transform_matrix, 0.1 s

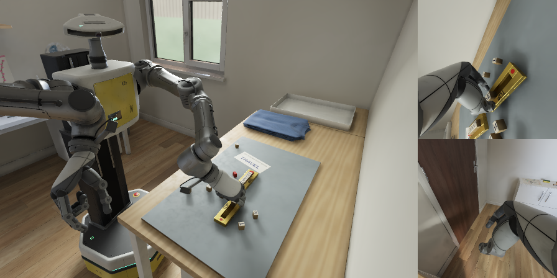R 501 -490 221, 52 -8 -85, -14 -99 0, 26, tips 14 21 134, 17 80 135, 7 47 80, -11 44 71. L 720 -135 39, 10 50 -86, -99 16 -2, 17, tips 15 -27 134, 16 -74 136, 7 -47 79, -11 -44 71. Base. Camera 863 -708 622, -34 80 -50, 91 41 2
right matrix: 0.840 -0.140 0.525 0.501 -0.117 -0.990 -0.076 -0.490 0.530 0.002 -0.848 0.221; gripper: 0.026; thumb: 0.014 0.021 0.134; index: 0.017 0.080 0.135; middle: 0.007 0.047 0.080; ring: -0.011 0.044 0.071
left matrix: -0.131 -0.986 0.102 0.720 -0.850 0.164 0.500 -0.135 -0.510 -0.021 -0.860 0.039; gripper: 0.017; thumb: 0.015 -0.027 0.134; index: 0.016 -0.074 0.136; middle: 0.007 -0.047 0.079; ring: -0.011 -0.044 0.071
base: 0.000 0.000 0.000

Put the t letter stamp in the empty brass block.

right matrix: 0.839 -0.140 0.525 0.502 -0.118 -0.990 -0.076 -0.490 0.531 0.002 -0.848 0.221; thumb: 0.014 0.022 0.134
left matrix: -0.131 -0.986 0.102 0.719 -0.850 0.164 0.500 -0.134 -0.510 -0.021 -0.860 0.040; ring: -0.011 -0.043 0.071
